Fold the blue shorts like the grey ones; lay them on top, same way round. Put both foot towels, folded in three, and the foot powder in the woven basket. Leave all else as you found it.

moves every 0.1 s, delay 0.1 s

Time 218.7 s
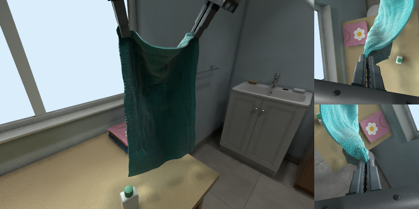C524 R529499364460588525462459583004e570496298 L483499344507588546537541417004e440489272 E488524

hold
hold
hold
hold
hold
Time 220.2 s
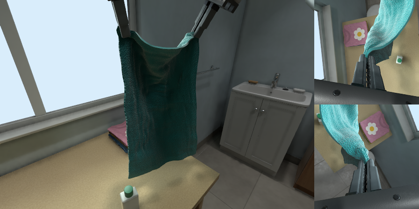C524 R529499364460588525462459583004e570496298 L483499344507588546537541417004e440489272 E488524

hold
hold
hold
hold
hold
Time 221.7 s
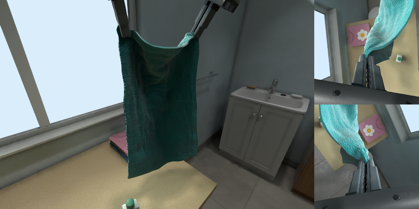C524 R529499364460588525462459583004e570495298 L483499344507588546537541417004e440489272 E488524

hold
hold
hold
hold
B500500506
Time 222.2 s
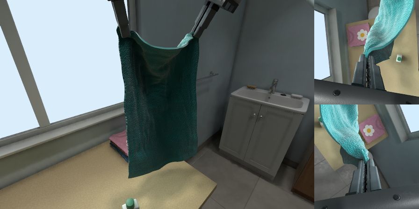C524 R529499364460588525462459583004e570495298 L483499344507588546537541417004e440489272 E488524

B500500517
B500500530
R498500500 B500500542
R498500500 L498500500 B500500552
R498500500 B500500561
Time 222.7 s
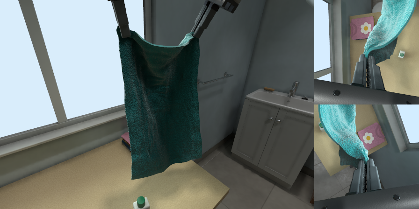C524 R529499364460588525462459583004e570495298 L483499344507588546537541417004e440489272 E488524

B500500568
L499499500500499500500 B500500574
R499499500 B500500577
B500500578
B500500577
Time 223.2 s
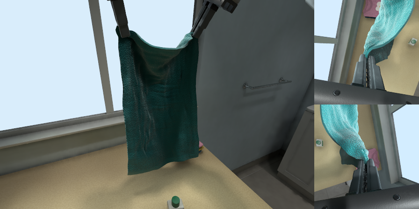C524 R528498365460588525463459583004e572495296 L483499344507588546538541417004e442489273 E488524

L500500499 B500500575
B500500570
B500500563
B500500555
B500500545
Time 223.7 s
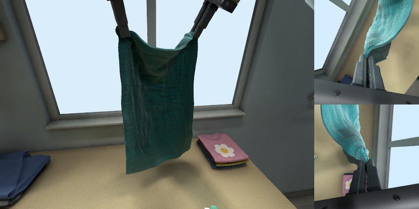C524 R528498365460588525463459583004e569495298 L483499344507588547538541417004e440489271 E488524

R502500499 L501500500 B500500534
L502500500 B500500522
B500500510
R502500500 L502500500
hold
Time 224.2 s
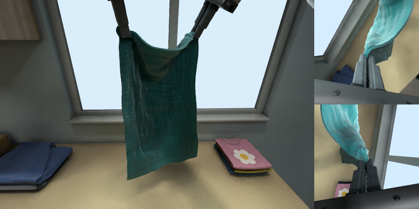C524 R529499364460588525463459583004e570495298 L483499344507588546538541417004e440489272 E488524

hold
hold
hold
hold
E506513
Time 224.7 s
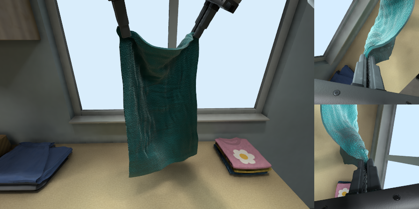C524 R529499364460588525463459583004e570495298 L483499344507588546538541417004e440489272 E488524

E518539
E532569
E541589
E540588
E530565
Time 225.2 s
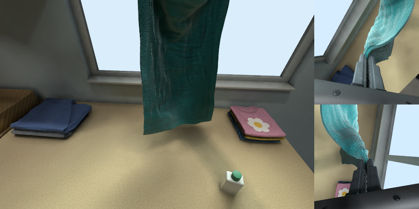C545 R552490360465588532477459588004e581487287 L503490347515588545523541412004e449480283 E498545

hold
hold
hold
hold
hold
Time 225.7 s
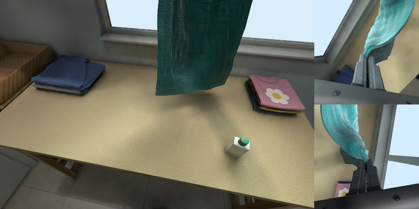C550 R557489359466588533481459589004e584485285 L508489348517588544519541411004e451479286 E500550

hold
hold
hold
hold
hold
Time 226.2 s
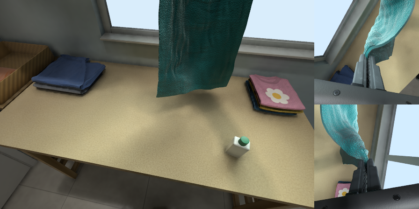C550 R557489359466588533481459589004e584485285 L508489348517588544519541411004e451479286 E500550

hold
hold
hold
hold
hold
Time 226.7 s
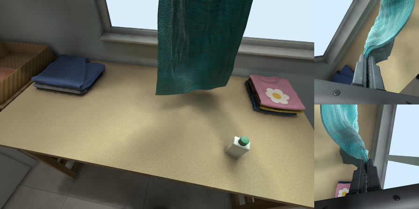C550 R557489359466588533481459589004e584485285 L508489348517588544519541411004e451479286 E500550

hold
L499500501
R495499503502501500500 L493500505502501500500
R489499506503502500500 L485499510503502500500
R484499508504503500500 L477499515504504500500
R481499511505504501500 L473498518505505500500
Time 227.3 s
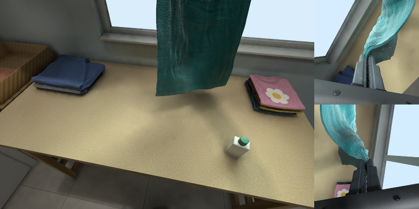C550 R553488361467587537484456588004e583485285 L502488352518587547516544412004e446480287 E500550

R479498512506505501500 L470498521506505501500
R478498513507505501500 L468498522507505501500
R477498513508505501500 L466498523507505501500
R476498514507506501500 L465497524507505501500
R477497514507506501500 L467497523507505500500
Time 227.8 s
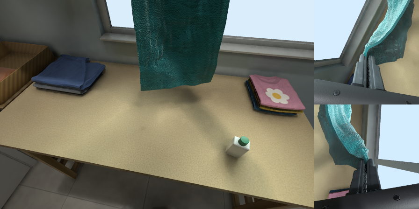C550 R541487368471581550493446584004e580485286 L485487364522581555507555417003e433483289 E500550

R478497513507505501500 L468498522507506500500
R479498511506505500500 L470498520506505501500
R482498510506504500500 L474498518505504501500
R486498509505503501500 L479498515505504501500
R490499507504503501500 L484499511504503500500
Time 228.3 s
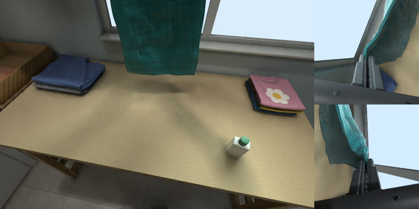C550 R532486373474576560499437578004e575484288 L471487374526576560500562422003e426487290 E500550

R494500504 L491499506
R497499501
hold
L501500500
hold
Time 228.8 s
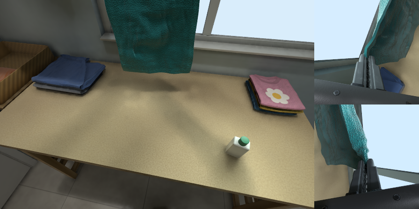C550 R529486375475574563501436577004e574484288 L468486376527574562499564423003e425487291 E500550

L499500500
hold
R501502500 L500502500
R501509500e500507499 L500508500e500507499
R500517500e499516499 L500516500e501516499
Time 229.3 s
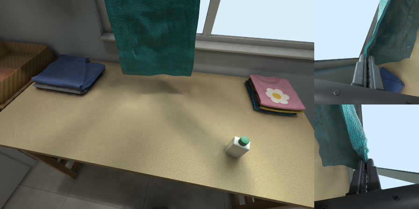C550 R530487375475574562501436577004e574484288 L468487376527574562499564423003e425488290 E500550

R499522500e500522500 L500523500e500522500
R500526500e504523500 L500527500e496524500
R501526500e504523500 L500526500e496524500
R500524500e502522500 L500523500e498523500
R499521500e499521500 L500520500e501521500
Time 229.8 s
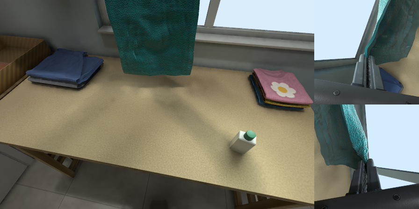C550 R530488375475574562501436577004e575485287 L468488376527574562499564423003e424489290 E500550

R500521500e500522500 L500521500e500522500
R500520500e499521500 L500520500e501521500
R500521500e500521500 L500521500e500521500
R500518500e498520500 L500519499e501520500
R500513500e495518500 L500514500e505517500
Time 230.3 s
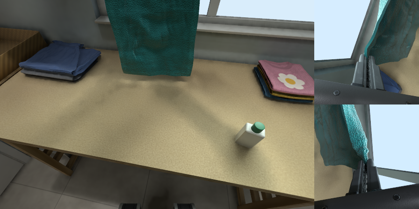C550 R529488375475574562501436577004e575485288 L468488376527574562499564423003e424489290 E500550

hold
hold
L500499499
R501501500
hold
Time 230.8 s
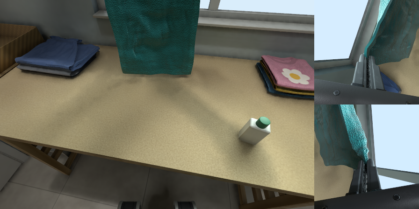C550 R529486375475574563501436577004e574484288 L468486376527574562499564423003e425487290 E500550

hold
hold
hold
hold
R500504495 L500504495
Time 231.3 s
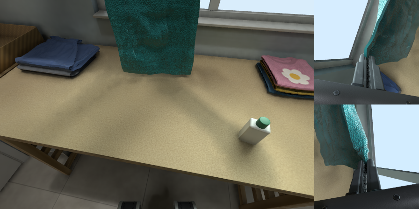C550 R530486375475574562501436577004e574484287 L468486376527574562499564423003e425487290 E500550

R500509489499501500500 L500509489
R500512484 L500512484499501501500
R500513482499500500500 L500514482498501501500
R500515481498500500500 L500516480498500500500
R500517479 L500517479498500500500
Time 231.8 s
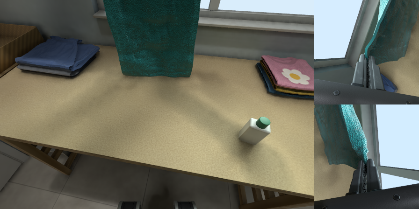C550 R530492368476575562502437578004e584485284 L468492369527575560498563422003e415490287 E500550

R500519478497500500500 L499518479497501500500
R501520478496500501500 L500520478496501500500
R500522477495500501500 L500523476495500500500
R499524474494500500500 L499524474494500501500
R499526472493500500500 L499526473493500501500
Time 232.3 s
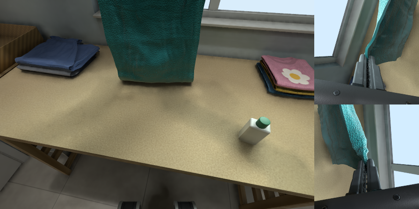C550 R529503356475579557502442581004e594488280 L468503357527579556498558419003e405494284 E500550

R500527472492500500500 L499527472492500500500
R500529472492500500500 L499528471491500500500
R499529471491500500500 L499528471491501500500
R499528471491500500500e510504494 L500529471491500500500
R499528471491500500500 L500528471491500500500
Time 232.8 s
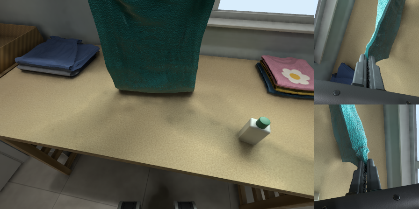C550 R529519339475586544502456590004e601491277 L467519340527587542498544410003e397499280 E500550

R500527472491500500500 L499527471491500500500
R500526472491500500500 L499526473491500500500e490506493
R500526473491500500500 L499526473491500500500
R500526473491500500500 L500525473491500500500
R499526472490500500500 L500527472491500501500
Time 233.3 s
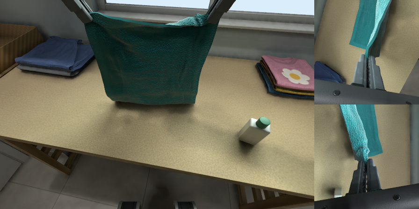C550 R529532326475592531502468595004e606495275 L467532327527592530498531405003e391503277 E500550

R499527471489500500500 L499527472490500501500
R500527471489500500500 L499527471489500500500
R500527471489500500500e505506498 L499527471489500500500
R499526471489500501500 L500526471489500500500
R499524472490500501500 L500525472489500500500
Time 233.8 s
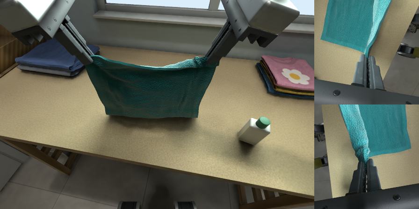C550 R528546310475596513503487599004e609499275 L466546311526596512498513401003e388509275 E500550

R500524474490500500500 L500524474490501500500e495506496
R500523476490500500500 L499522475490501500500
R499520478491500500500 L499519478491500500500
R500518480492500500500 L500518480492500500500
R500515483493500500500 L500515483494500500500
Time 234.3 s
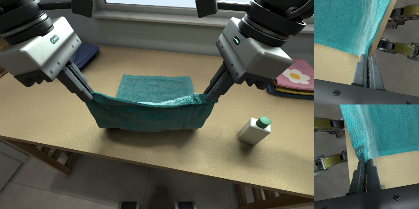C550 R528558297474597497503504600004e610504276 L466558298526597495498496400003e385512274 E500550

R500511487494500500500 L499511487495500500500
R500506493 L499506493
hold
L500500500
R500500500
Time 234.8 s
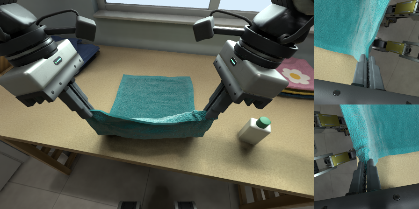C550 R528562292474596491503510599004e611505276 L466562294526596490497490401003e385514273 E500550

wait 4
R500502501499500500500 L500503502499500500500
R500505503 L500506504
R501508505498500500500 L500508506498501500500
R501509507 L500508508
R501509510498501500500e498502504 L500509512498501501500
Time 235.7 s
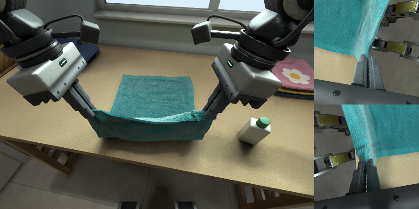C550 R528565294474596489503512599004e610507277 L466565296526596487497488401003e385515275 E500550

R501510514e497502505 L500510515
R501511518498501500500e496504507 L500511519498500500500
R501512520498501500500 L500512522498501500500
R501513522497501500500 L500514524497501500500
R501515522497501500500 L501515523497501500500
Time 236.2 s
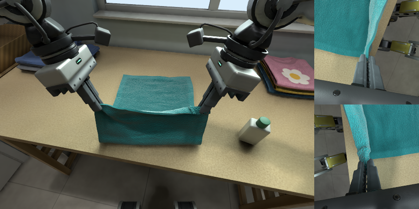C550 R529572305474595485505517598004e608509282 L466572308525595482495483402003e389518281 E500550

R501517521497501500500 L501517522497500500500
R500520520497501501500 L501519521498500500500
R500522519497500501500 L501522521497500500500
R501524518497500500500 L501525520497501500500e511507512
R501525516497501500500 L500525517497501500500
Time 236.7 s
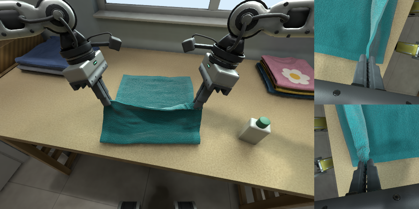C550 R529582314473594480505522597004e604516288 L467582318525594477494478403003e395522288 E500550

R501524513497501500500 L500523514498500500500
R500522510498500500500 L500522510498500500500
R500520508498500500500e494507506 L500521508498500501500
R500519507 L500519506498500501500
R500519505498500500500 L500518505498500500500
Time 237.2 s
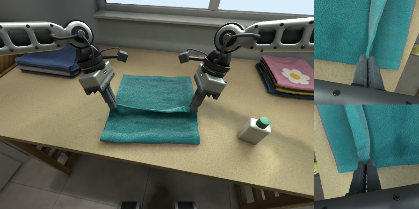C550 R529594320473593477506526596004e600522292 L467594323524593473494474404003e400528292 E500550

R500516504 L500516504
R500512503499500500500 L500512503
R500506502 L500507502
hold
L500500500
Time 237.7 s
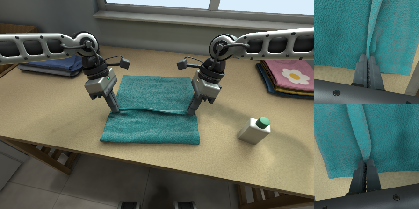C550 R529599322472593475506527596004e598525293 L467600325524593472494473404003e402531293 E500550

L500500500499500500500
L500500500
hold
hold
R501501504501500500500 L500500505502500500500
R501501509503500499510 L500500509504500500510
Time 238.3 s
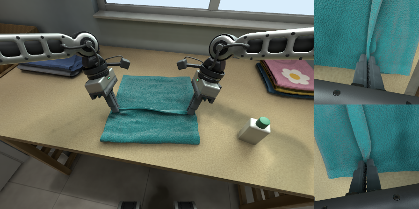C550 R529599322472593476506527596004e598525294 L467600326524593473494473404003e402531293 E500550

R501502509505500499506 L500500510505500500507
R500501508505500500506 L500500509505500500511
R500500507505500500500 L500500508505500500500
R500500508505500500519 L500500507504500500511
R500500508505500500500 L500500507504500499500
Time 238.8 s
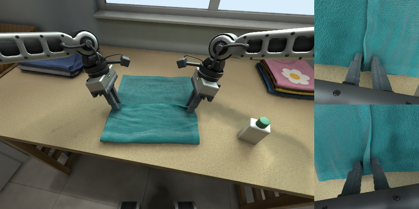C550 R529600327473595484506518598030e598524293 L467600330524595481494482402030e402530293 E500550

R500500509505500500500 L500500509505500499500
R500501513505500499500 L500501513505500500500
R500501517505500499500 L500501518505500500500
R500501521504500500500 L501502522505500500500
R501500523504500500507 L501500523505500500507
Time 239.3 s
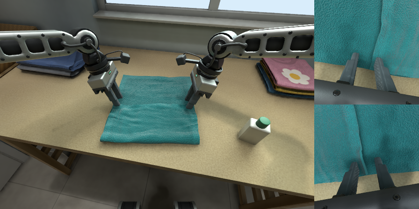C550 R529600336474596493506509599030e596524295 L467600339525596490494492401030e403531294 E500550

R501495524504500500500 L501495523504500500500
R501490524503500500505 L501490523503500500505
R502487523503500500500 L501487523502500500500
R503488523e490494505 L501488524502500499500
R503491526502501499500 L501491526502500499500
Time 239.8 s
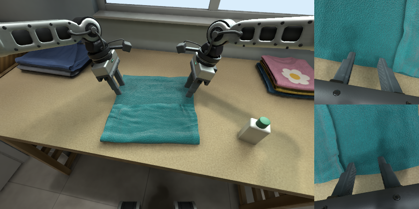C550 R530595347474596498506504600042e592523297 L468595351526597494494496400042e409530298 E500550

R503496529502501497500 L500496529502500498500
R504499532501500496500 L501498532502500497500
R504499533501500495500 L501499533501499495500
R504499532501500495500 L501499533501500495500
R504500531501500495500 L500499531501500495500
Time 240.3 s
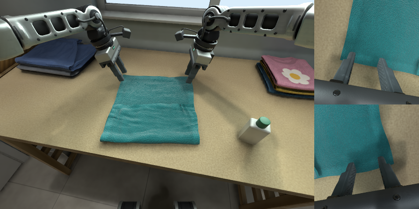C550 R533594364481598500506502600042e579525303 L468594367532595496494498400042e422533304 E500550

R504501526501500495500 L500499526501499495500
R503500520502500496500 L499499520501499496500
R502499511 L499499511
hold
R500500501
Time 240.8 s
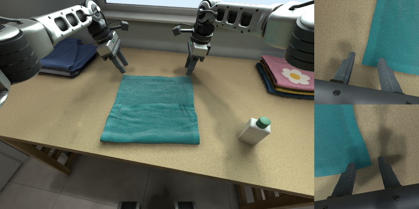C550 R534594372486599501506500600042e568528305 L468593376537593497494500400042e435535306 E500550

R500500501
hold
R500501500 L500501500
R501507498 L500507499
R501514497 L500515497
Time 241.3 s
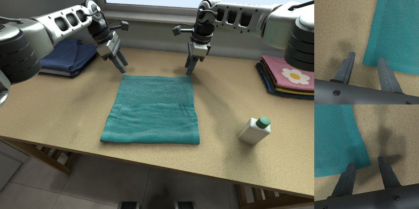C550 R534595372486599501506500600042e568529306 L468594376537593498494500400042e434536306 E500550

R502518497 L500518497
R501517498 L500517497
R501513499 L499513498
R500509500 L500509499
R500506500 L500506500
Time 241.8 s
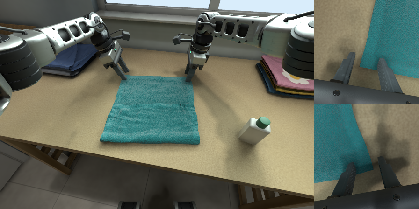C550 R535603371486599501506500600042e569533305 L468602374537593498494500400042e433540306 E500550

R500504500500500500496 L500504500500500500496
R500504499499500500500
R500503499499500500493 L500503499499500500494
R500503499499500500500 L500503499
R500503498498500500495 L500503498498500500496
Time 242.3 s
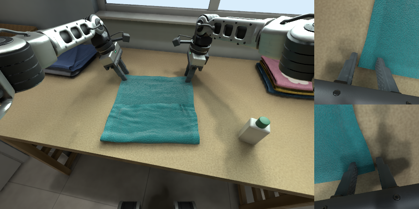C550 R534603371486599500506501600035e568533306 L468602374537593497494499400034e434540306 E500550

R500503497 L500503497
R500503498498499500494 L500503497498500500493
R500503497
R500503498498500500497 L500503498498501501497
R500503497 L500502497
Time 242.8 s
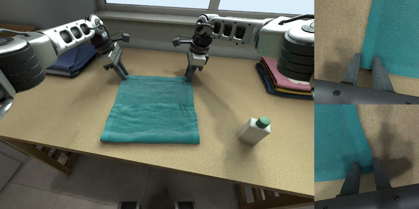C550 R534603370486599497506504600021e567534306 L468602373537593494494496400020e435540306 E500550

R500503497499500500495 L500503497499500500496
R500503496499500500500 L500503497499500500500
R500503497498500500497 L500503497498500500497
R500503496 L500502496
R500503496498500500497 L500503497498500500497
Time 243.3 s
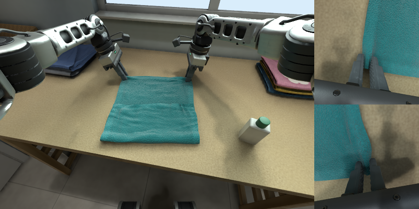C550 R534603368485599495506506600012e568533306 L468602371537592492494494400012e433540306 E500550

R500503496 L500503497
R500503497498500500497 L500503497498500501497
R500503497 L500502496
R500503498 L500503498499500500503
R500503498499500500503
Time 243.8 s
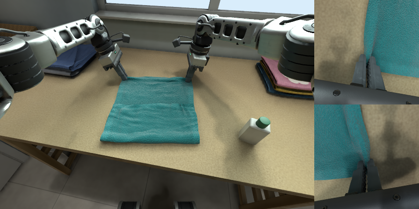C550 R534603367485599493506508600005e568533306 L468602370537592491494492400006e433540306 E500550

R500503498
L500503498499500501497
R500503498499500500497
hold
hold
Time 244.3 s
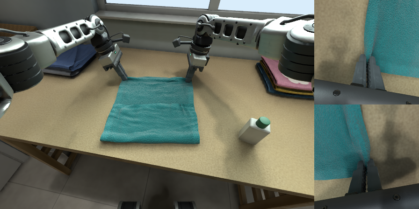C550 R534603367485599493506508599004e568533306 L468602370537592490495492400004e433540306 E500550

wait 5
R499497497 L499497497500501500500
R499490495500500500500 L499490495
R499483494502500500500 L499483494501500501500
R500479493 L500479492502500501500
R500478491502500501500 L500478491502500501500e478482495
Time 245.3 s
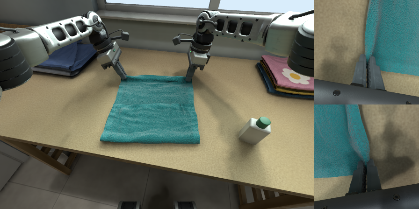C550 R534598365485599494506507600004e574528304 L468597368536593491494493400004e425536304 E500550

R499478490 L499479490502500501500
R499477487502500502500 L499478487502500501500
R498476484503500502500 L499477483503500502500
R498476479504500503500e525479488 L499476479504500503500
R498477475504500503500 L499476475504500504500
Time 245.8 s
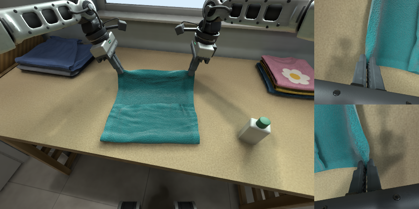C550 R533586358483598499506502600004e585519300 L467585361533594496494498400004e412527300 E500550

R498480472504500502500 L498480473504500503500
R498484470504500502500 L499485470504500502500
R497490466504500501500 L498491465504500501500
R497494461504500500500 L498495461505500500500
R497497460504499500500 L497497460505501500500
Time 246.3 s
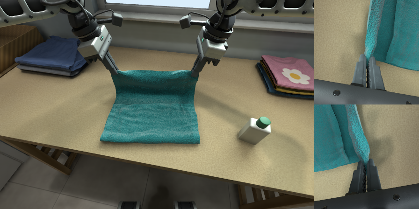C550 R532577341479598507507494600004e598511290 L466577344529596504495506400004e398521290 E500550

R497499461504499500500e516490484 L497499460504501500500e477495478
R498503465503500500500 L498502465503500500500
R498507470503500500500 L498506470502500499500
R498513474502500500500 L498512474502500499500
R498516476502500499500 L498517477502500500500
